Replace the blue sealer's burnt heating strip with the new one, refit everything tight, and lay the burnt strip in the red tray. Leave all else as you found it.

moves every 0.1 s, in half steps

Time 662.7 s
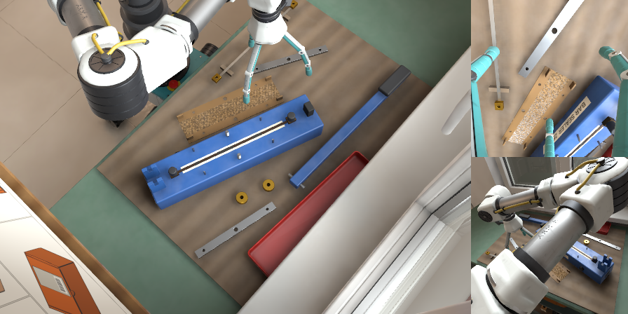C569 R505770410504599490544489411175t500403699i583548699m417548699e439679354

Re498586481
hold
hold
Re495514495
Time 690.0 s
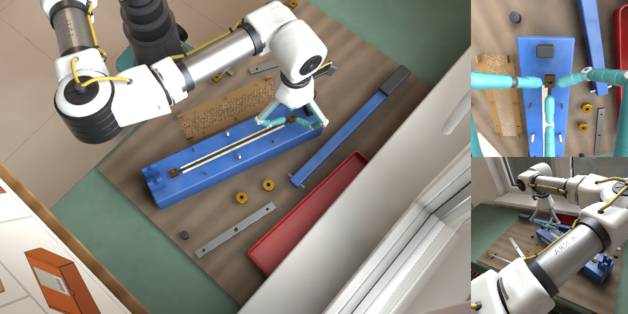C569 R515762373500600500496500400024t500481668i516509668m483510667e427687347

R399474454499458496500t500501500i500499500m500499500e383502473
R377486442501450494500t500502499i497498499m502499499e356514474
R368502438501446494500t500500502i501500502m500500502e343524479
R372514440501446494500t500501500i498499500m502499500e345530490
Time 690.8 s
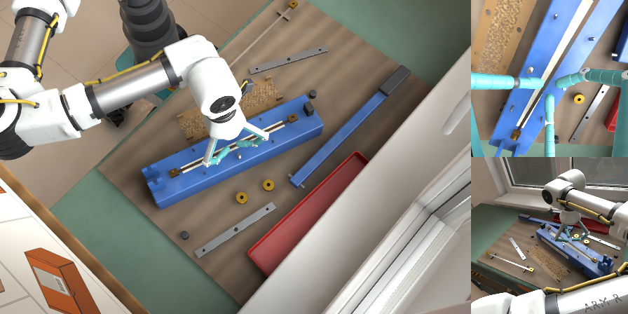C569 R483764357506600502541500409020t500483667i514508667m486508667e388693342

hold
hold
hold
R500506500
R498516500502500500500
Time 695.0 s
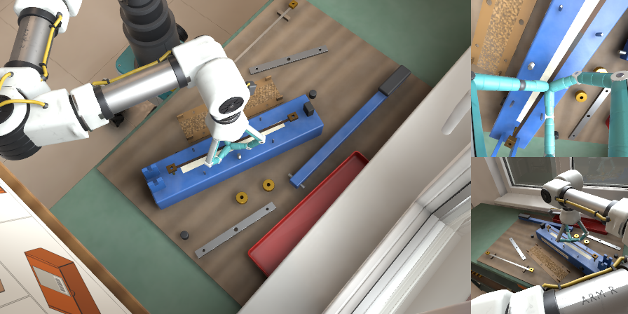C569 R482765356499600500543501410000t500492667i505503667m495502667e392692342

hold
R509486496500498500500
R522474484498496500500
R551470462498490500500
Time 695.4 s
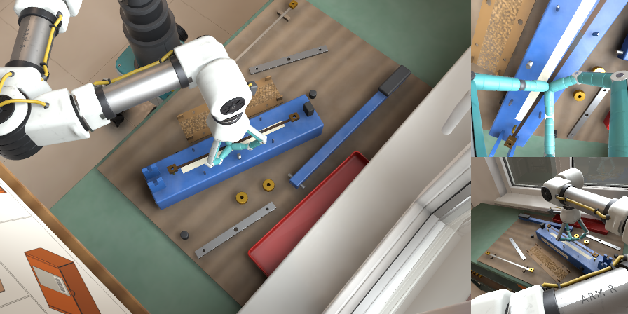C569 R483763355499600500544501410000t500492667i505503667m495502667e394692342

R576474438500484500500e563484501
R598482421500480498500
R611490411500478498500
R615496408498478498500
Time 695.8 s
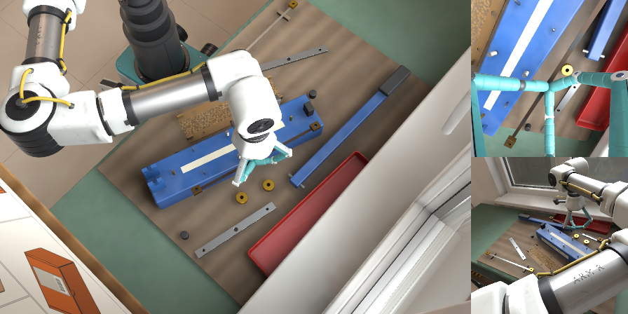C569 R498760343499600501553502415000t500492667i505503667m495502667e407689343

R616502406498478498500e619504519
R616508406496478497500e627506527
R611512407497478495500e632510534
R601518417496480497500
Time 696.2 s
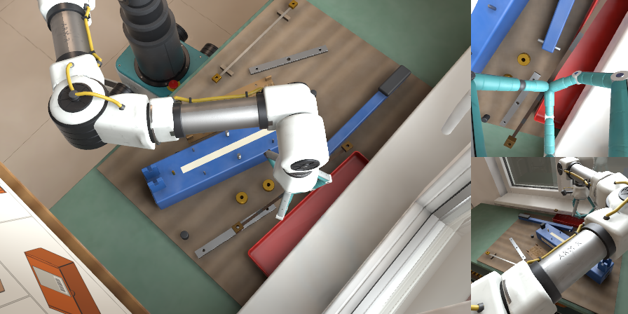C569 R517762327499600501563502422000t500492667i505503667m495502667e428690347

R582528431498484498500
R554540456496488497500
R527552479
R508556493
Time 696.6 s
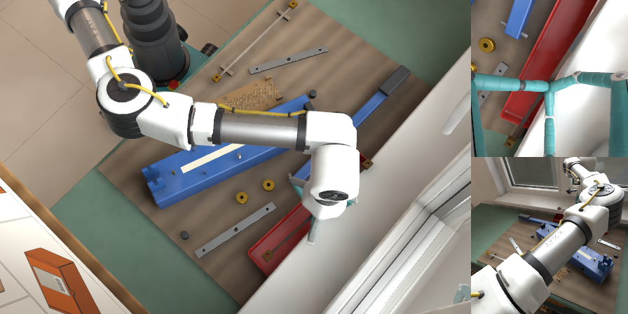C569 R529768318500600501569501428000t500492667i505503667m495502667e442694352

R498554500
R498550502
hold
hold
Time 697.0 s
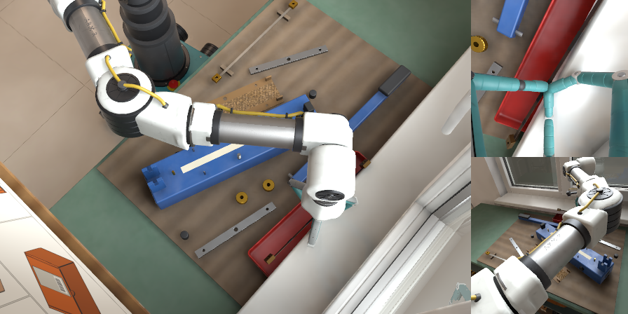C569 R529770317502600499569498428000t500492666i504502663m495502663e442696352

R498544502503500505500
hold
R495542503
R493534505i496500504
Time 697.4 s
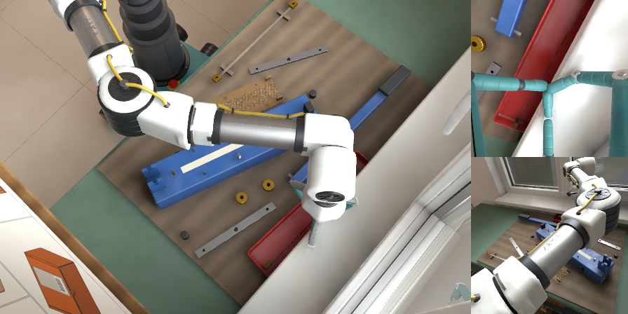C569 R530770317503600499569498428000t500491667i505500661m495500661e443696353

R493522505
R495514505
hold
hold
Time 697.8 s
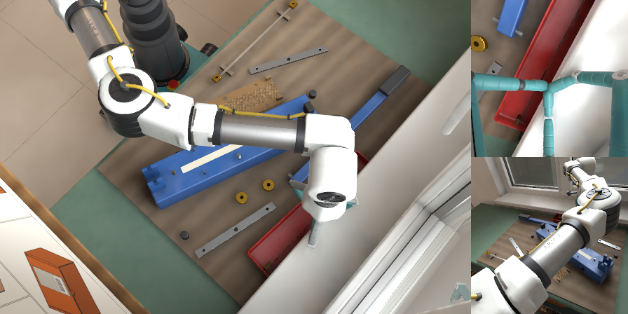C569 R529770317502600500569499428000t500491667i505501663m495501662e443696353

hold
R500498502500500500500
hold
hold
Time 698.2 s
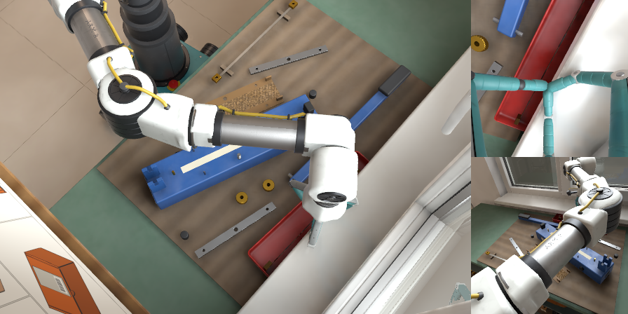C569 R530769317502600500569499428000t500491668i505500665m495501664e443696352

hold
hold
R499486504t500502499i497501501m502501501
R496468509i498501501
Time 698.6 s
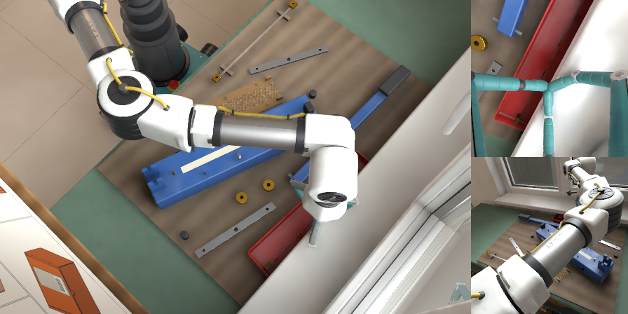C569 R530769317502600500569499428000t500491667i504501666m495501666e442696352

R491458533t500500499i501502501m499502501
R481456563t500495500i506504500m494504501
R471468600500498500500t500492500i509506500m491506501
R464478625e444486476
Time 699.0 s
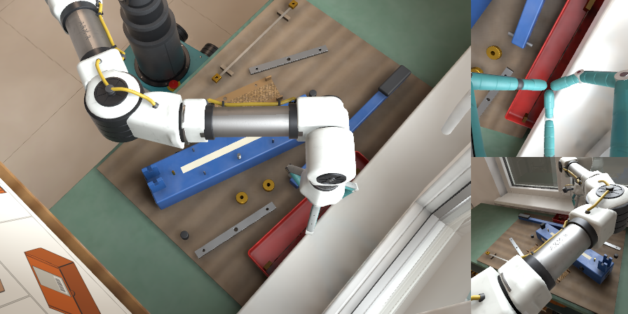C569 R528763325502600500569498428011t500487667i510505667m490505667e437693350

R460488641e443486480
R459492647502498502500
R458500651
R459502649502496502500
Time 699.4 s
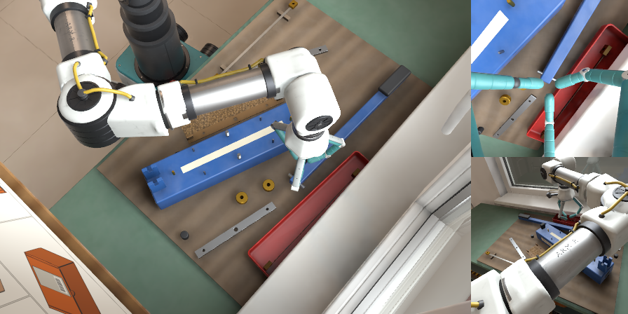C569 R521761348502600499570498429020t500484667i514508667m486508668e428690347

R459504649
R459506649e492496498
R459510649502498502500
R457512646
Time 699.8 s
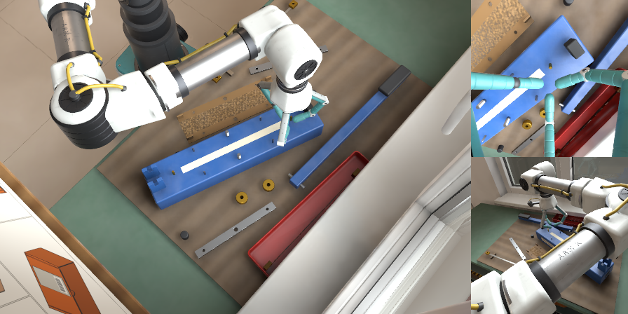C569 R514762373501600499571498430020t500484667i514508667m486508668e425690346

R457514646502496502500
R459516647
R459518647e536500512
R459522647502498500500e544500515
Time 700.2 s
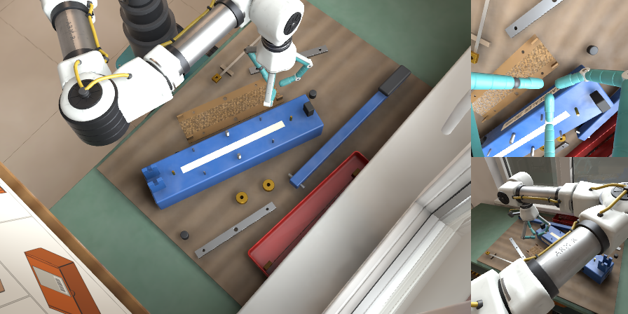C569 R507765397501600499572499431020t500484667i514508667m486508668e430690348

R459526645e551500519
R460530643502498502500
R461538639502498502500
R463544629
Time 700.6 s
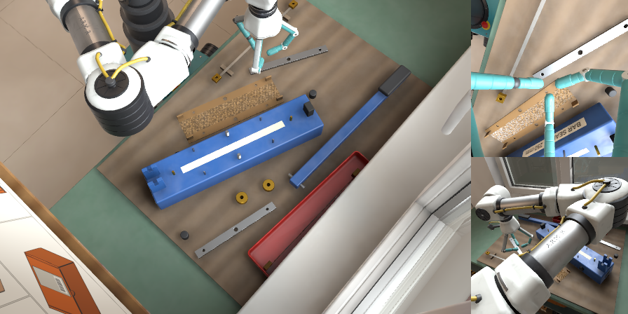C569 R500770420500600499573499432020t500484667i514508667m486508668e441690352

R470548602502498500500
R477546571
R488532536
hold
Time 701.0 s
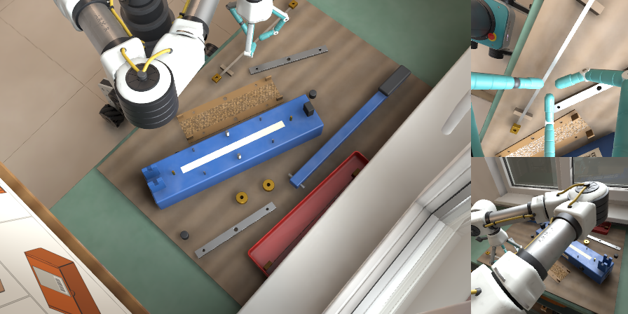C569 R496778434500600499574500432020t500484667i514508667m486508668e450694357

hold
hold
R500498502
hold
R499504504500498500500
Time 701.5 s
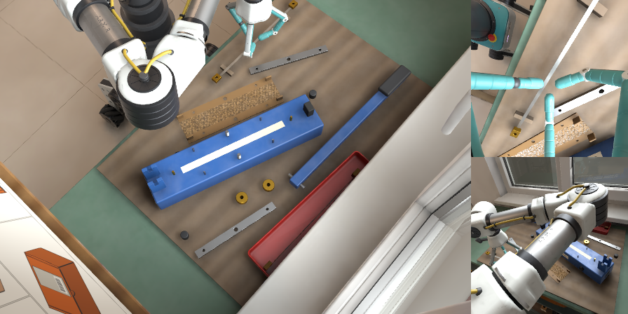C569 R496779434500600500574500432020t500484667i514508667m486508668e450695357

R499516504
R497526504
R497530504
R499526504
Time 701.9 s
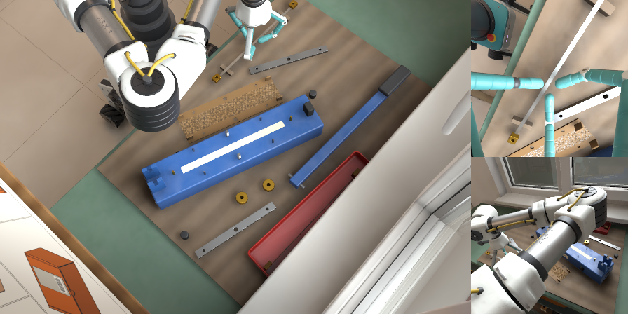C569 R496783435500600500574500433020t500484667i514508667m486508668e450697357

hold
R500506502
hold
Rt500505500i496498500m505498500
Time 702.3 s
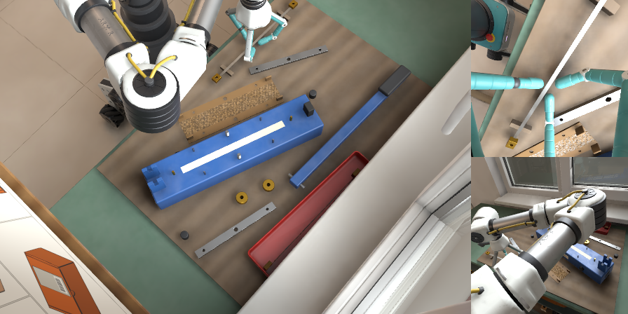C569 R496784435500600500574500433019t500484667i514508667m486508668e450699357

hold
Rt500505500i496498500m505497500
Rt500505500i496498500m504497500
Rt500505500i496498500m504497500
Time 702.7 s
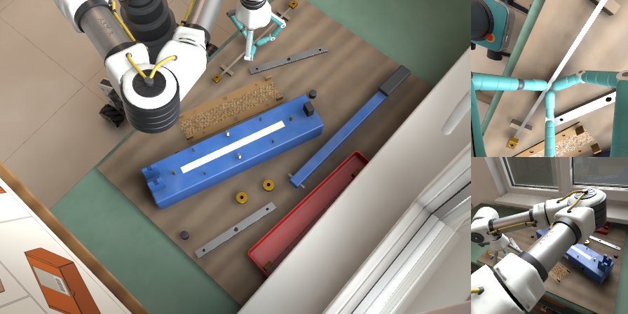C569 R496784435500600500574500433007t500490668i509505667m492505668e450699357

Rt500499500i496497500m504497500
Ri496497500m505497499
Ri496497500m504496499
Rt500501499i500499500m501499499
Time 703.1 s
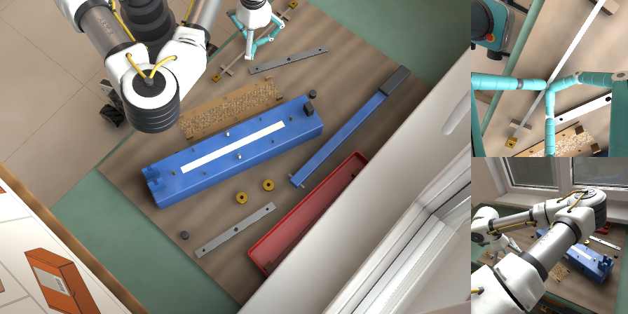C569 R496784435500600500574500433003t500488668i505503668m495503668e450699357

Rt500504498i498498498m503498498
Rt500506497i496498497m505497496
hold
hold
hold
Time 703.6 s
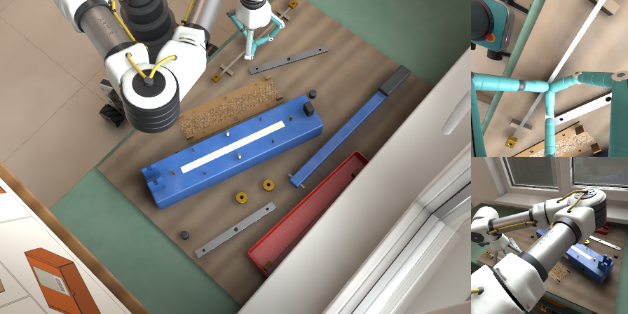C569 R496784435500600500574500433000t500492665i505503666m496503667e450699357

R500490502
R500480502
R502472502i496498498
R500470502
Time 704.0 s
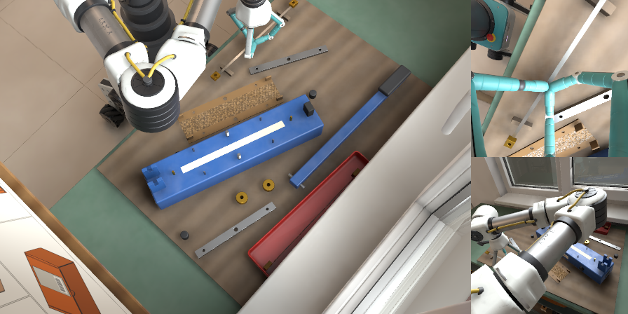C569 R496782435500600500574500433000t500491666i505503666m496503667e450698357

R500478502
R500486502
hold
hold
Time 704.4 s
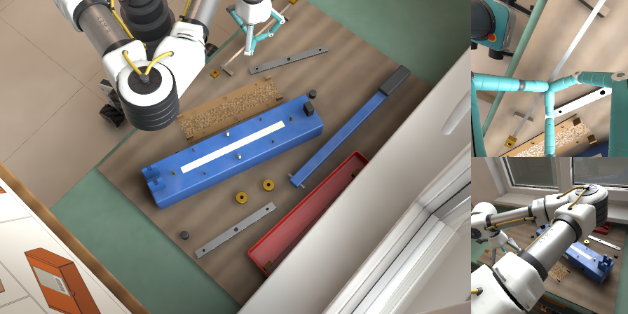C569 R496779435500600500574500433000t500491666i505503666m496502667e450696356

hold
R497484487500502500500
R493472464502504500500e457478479
R487458428504510503500
R481454398504514503500
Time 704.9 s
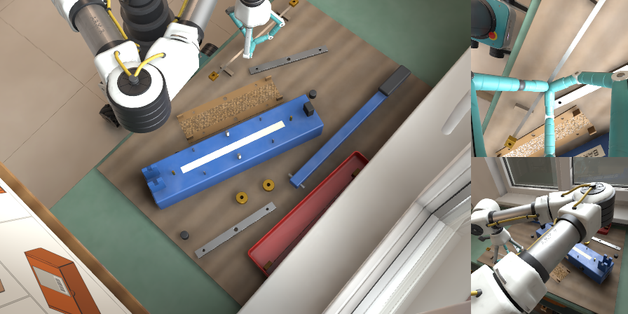C569 R495776429499600501573501431000t500491666i505503666m496502667e444693354

R477452375505518505500
R475454364505518505500
R474458360505520505500
R474462360503520505500
